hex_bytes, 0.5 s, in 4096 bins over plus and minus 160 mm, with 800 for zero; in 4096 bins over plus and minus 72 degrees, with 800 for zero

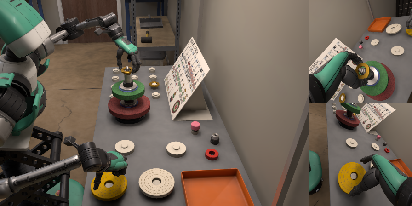R -152 716 683, -14 98 11, 58 0 82, 96, tips 15 -12 123, 23 105 125, 6 106 125, -10 40 66, -21 39 60. L -119 547 1152, -4 99 -9, -90 0 43, 51, tips 14 -14 124, 24 -79 125, 7 -79 125, -10 -43 56, -22 -42 51. Base. Camera 1574, 0 53 85, 100 0 0

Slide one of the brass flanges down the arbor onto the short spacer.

8008008008008008000008008008008008008008008008008008008008008008007E681E8978008008009F880E7F97F5800800800800800800800800800800800800800800800
